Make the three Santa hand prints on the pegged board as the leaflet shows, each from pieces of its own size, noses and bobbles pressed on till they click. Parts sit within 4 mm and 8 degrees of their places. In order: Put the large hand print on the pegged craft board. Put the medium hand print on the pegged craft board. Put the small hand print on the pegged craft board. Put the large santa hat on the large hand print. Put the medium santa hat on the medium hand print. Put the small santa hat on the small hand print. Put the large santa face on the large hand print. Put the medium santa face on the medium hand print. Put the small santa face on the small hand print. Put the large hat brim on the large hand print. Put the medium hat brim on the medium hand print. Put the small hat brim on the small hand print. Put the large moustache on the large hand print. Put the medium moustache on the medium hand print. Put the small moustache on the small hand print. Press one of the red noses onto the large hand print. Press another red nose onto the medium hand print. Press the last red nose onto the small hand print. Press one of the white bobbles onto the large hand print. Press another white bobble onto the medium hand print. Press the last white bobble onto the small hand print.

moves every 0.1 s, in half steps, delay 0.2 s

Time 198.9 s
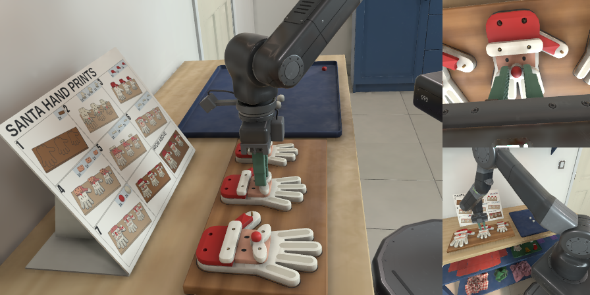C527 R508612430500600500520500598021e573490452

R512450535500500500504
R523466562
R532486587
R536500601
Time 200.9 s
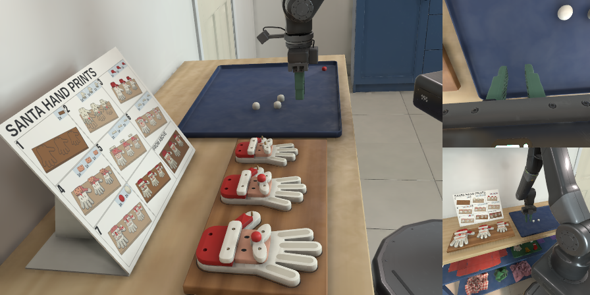C527 R541608521500600499521501598025e582468502

R538506602
R538506602
R538506602
R538506604502502500500
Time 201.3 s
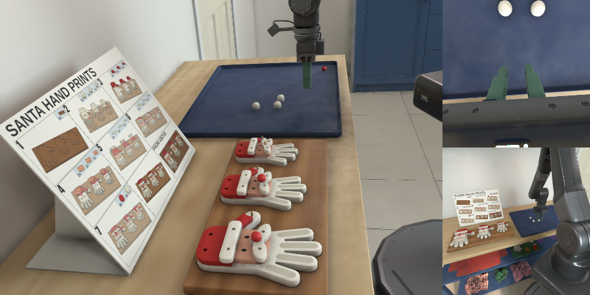C527 R549609544500600499521501598025e584469516

R538508604
R538508602
R538506600
R538506602
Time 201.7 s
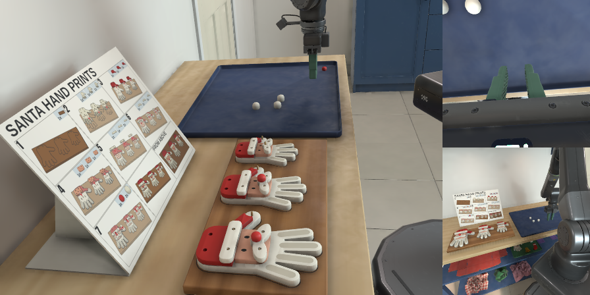C527 R557611566500600499522501598025e587472531

R538506602
R538508600
R538506598
R535510593
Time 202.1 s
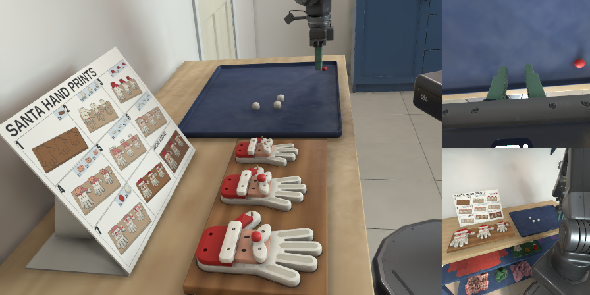C527 R566613589500600499522501598025e591476546

R531512581
R523516558
R514516535
R506510515
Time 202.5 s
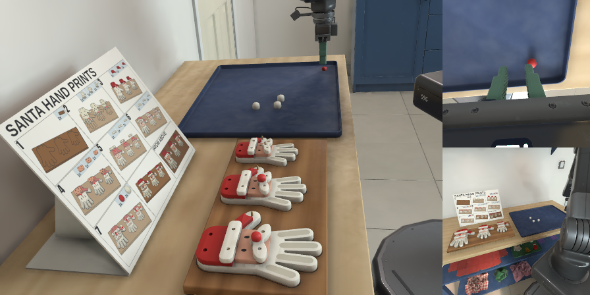C527 R573615609500600499522501598025e595482558

hold
R500498498
hold
hold
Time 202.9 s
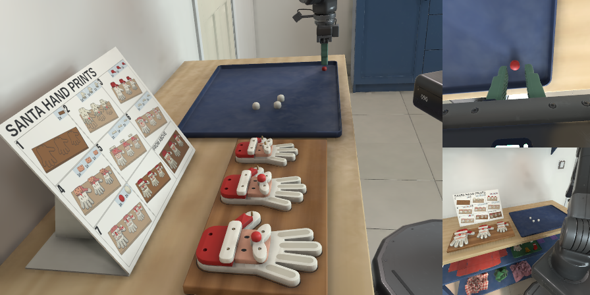C527 R575618614500600500522500598025e595485562

hold
R500498498
R500498496
hold
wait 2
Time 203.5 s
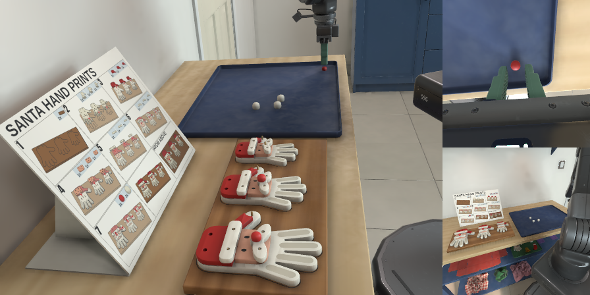C527 R575618614500600500522500598025e595485561

R502510498
R502520498
R502524498
R500522498
hold
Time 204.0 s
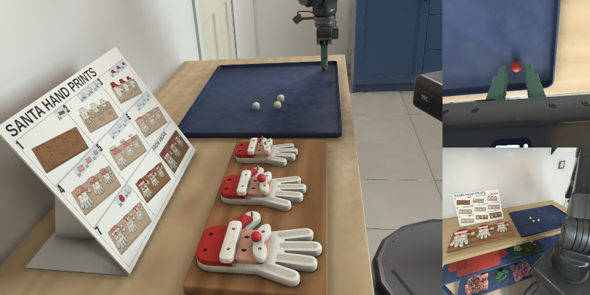C527 R575620613500600500522500598025e594486562

R500502500
hold
R502500498500500500494
hold
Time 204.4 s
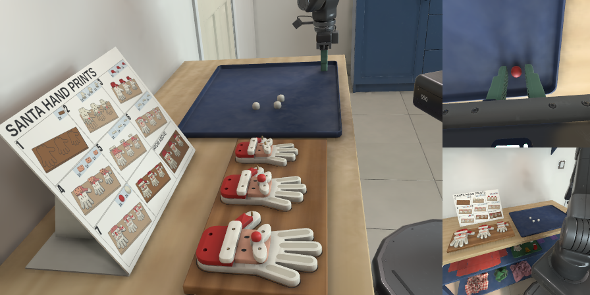C527 R575623613500600500522500598025e593488563

R502498498500500500494
hold
R502498500500500500494
hold
hold
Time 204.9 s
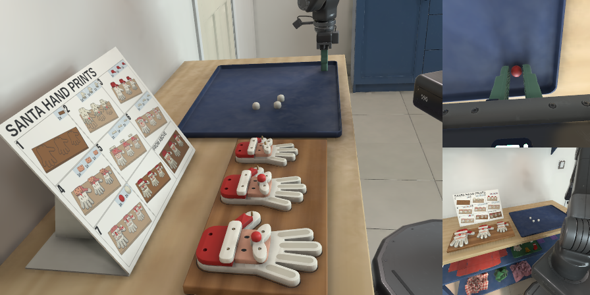C527 R575623613500600500522500598019e593488563

hold
R500498498500500500494
hold
hold
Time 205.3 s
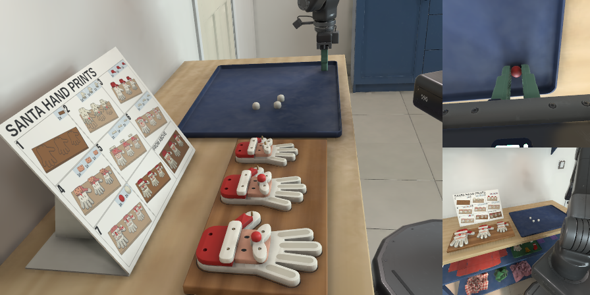C527 R575623613500600500522500598015e593488564

R500500500500500502504
hold
R502498498
hold
hold
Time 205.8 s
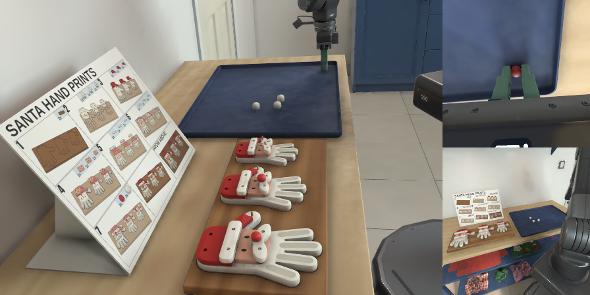C527 R575623614500600500522500598015e593488564

hold
R497488488
R491478473
R480476446
R469482423
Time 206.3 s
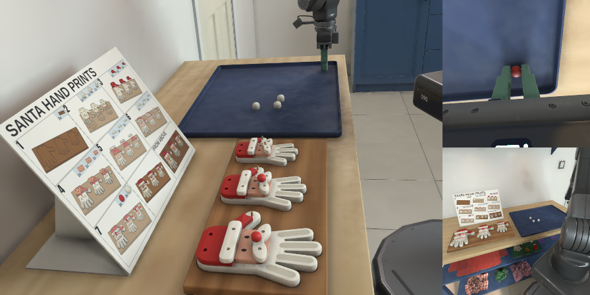C527 R574622613499600500522500598015e594487563

R461484406
R458488400
R458490396500498500500
R458490396
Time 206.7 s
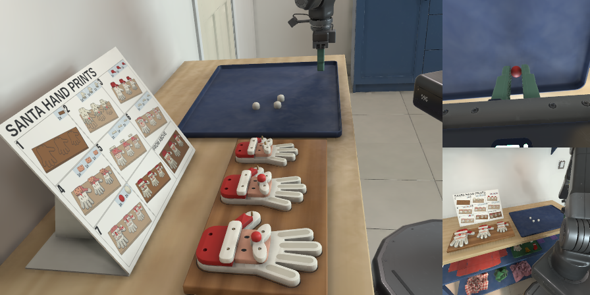C527 R568618598500600500522500598015e590481553

R460490396
R460488398498500500500
R458488398
R458490396
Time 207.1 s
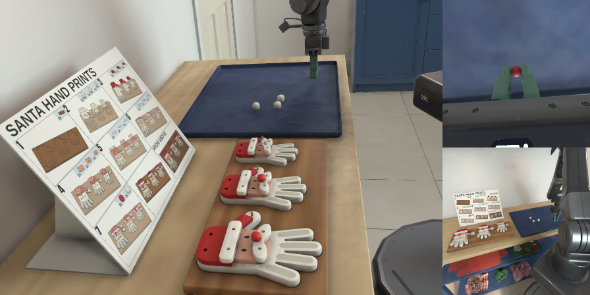C527 R559616575500600501521499598015e585476538

R460490396
R460490398
R460488398
R460488396
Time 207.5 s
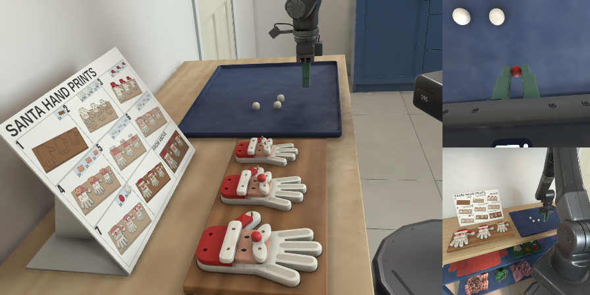C527 R550614556500600500521500598015e581474523

R458490396
R458490396498498500500
R460490398
R460490398
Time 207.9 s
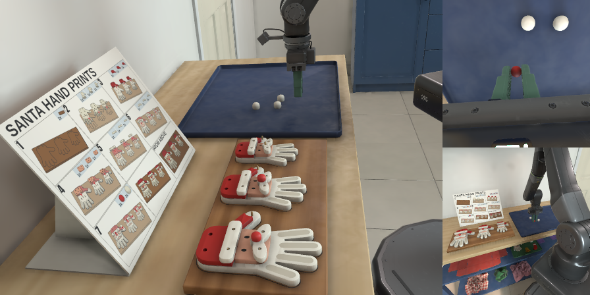C527 R541612534500600500521500598015e578472508

R458490398
R460488396
R460488398
R458488398
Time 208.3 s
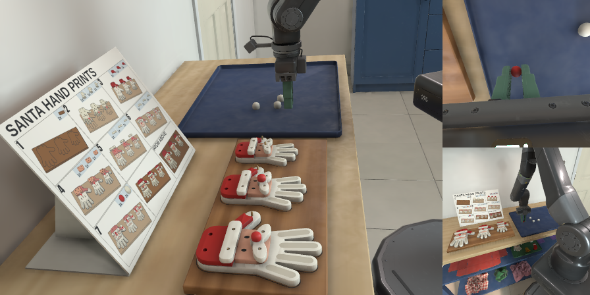C527 R532610512500600500520500598015e577473495

R458490398
R460490400
R463494408500498500500
R466498417
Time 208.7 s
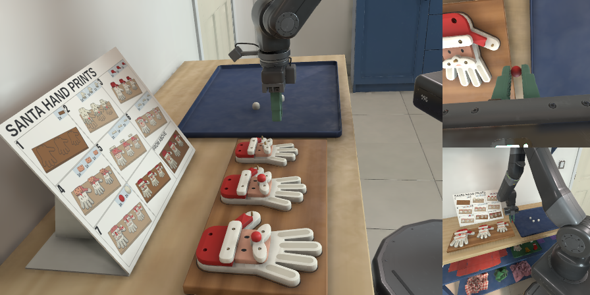C527 R521608487500600500520500598015e576475482

R475506438
R486512463
R496508484
R500502496
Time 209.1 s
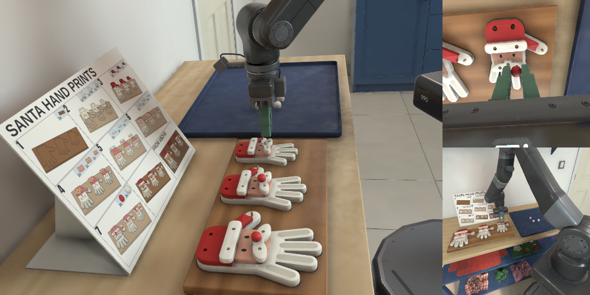C527 R514608469501600501520499598015e574479473

hold
hold
hold
hold
R502498504
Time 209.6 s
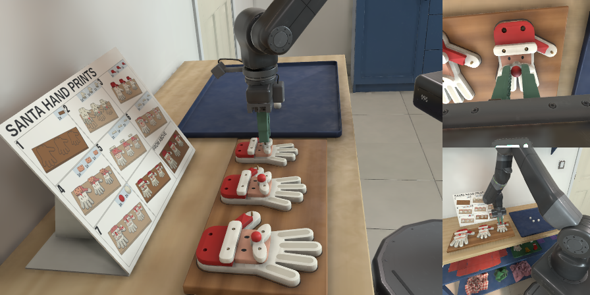C527 R513609467500600500520500598015e573480471

hold
hold
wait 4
R502504500
R502508500
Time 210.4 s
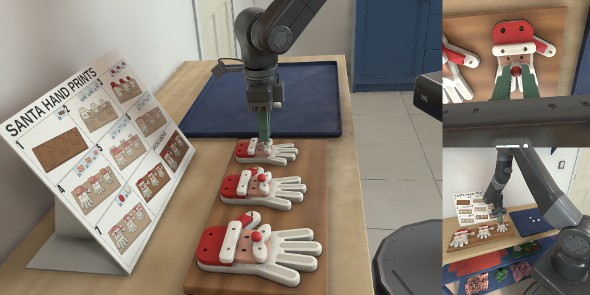C527 R513609467500600500520500598015e573480471

R502510500
R502508500
hold
R502502502
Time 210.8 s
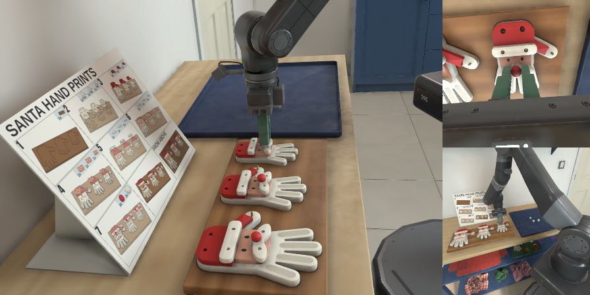C527 R513611467500600500520500598015e572481471

hold
hold
R502510500
R502520500
R502524500
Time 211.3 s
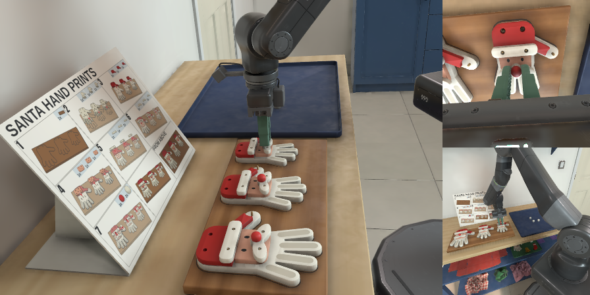C527 R513612467500600500520500598015e572481471

R502520502500500500500
R502508502
R502498502
R502492502
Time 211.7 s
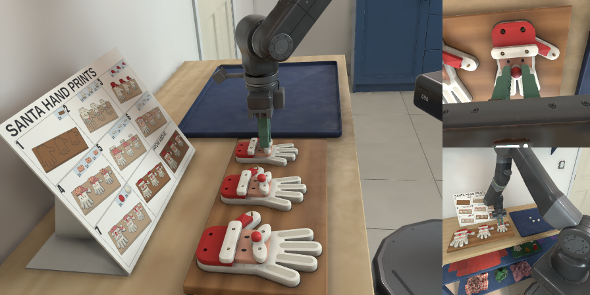C527 R513612467500600500520500598015e571482471

R502486502
hold
hold
R502496500
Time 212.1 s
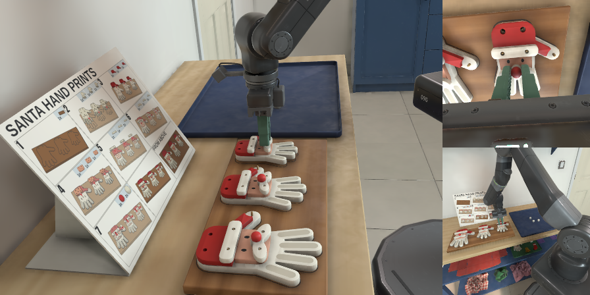C527 R513611467500600500520500598015e572481471

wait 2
R502504500
R502510498500500500510
R502508498500500500507
R502502500
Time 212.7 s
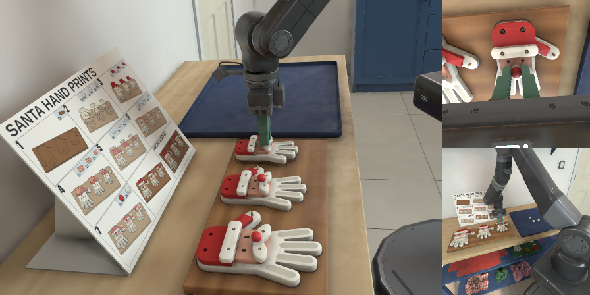C527 R513611467500600500520500598015e572481471

hold
hold
hold
R502496500
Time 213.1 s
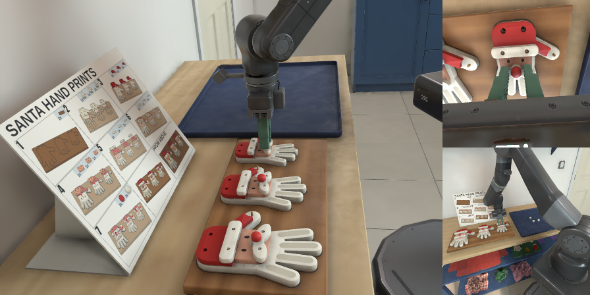C527 R513612467500600500520500598022e572482471

R502482500
R502466504
R504452514
R505446528500498500508
R512466555500486500500
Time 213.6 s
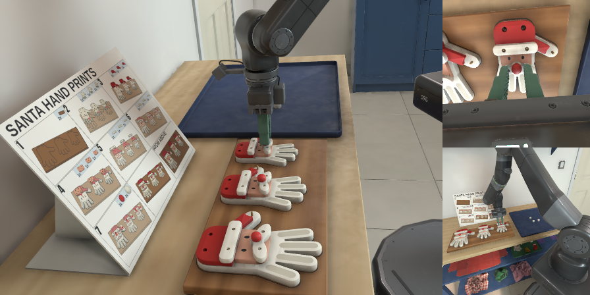C527 R513609467500600500520500598022e573480471

R517492581500472500500
R517508595500464500500
R519514596500462500500
R519516594500462500500
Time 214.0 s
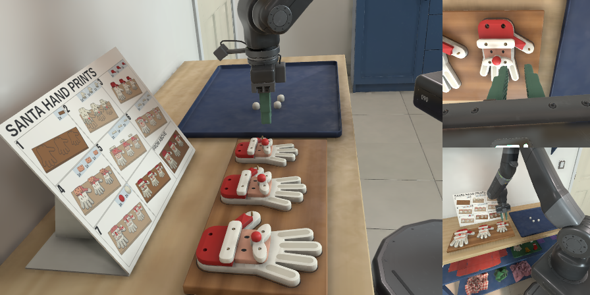C527 R515602475500600500512500599024e577474478

R519514594500462500500
R519516594502462500500
R519516594502462500500
R521516592502460500500
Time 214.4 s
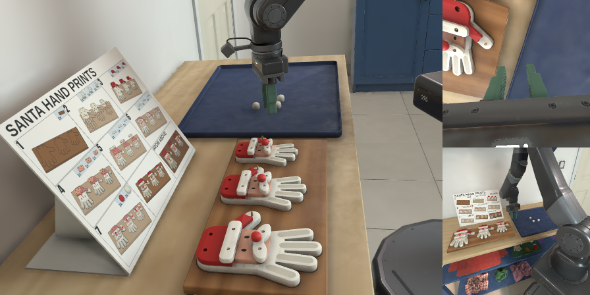C527 R519605498500600499480501598030e576474489

R521514592500462502500
R519514592500462502500
R519516594502462500500
R518518590502462500500
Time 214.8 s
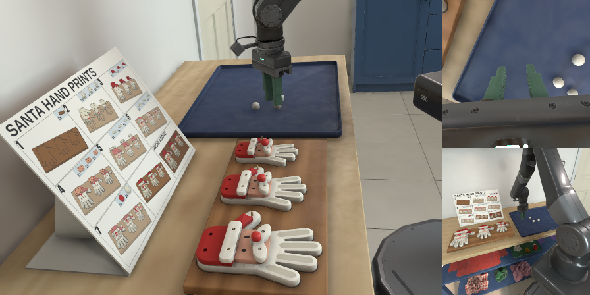C527 R523609519500600499453501588030e574475501

R515520581502466500500
R513522559500476500500
R508520535500488500500
R506512515
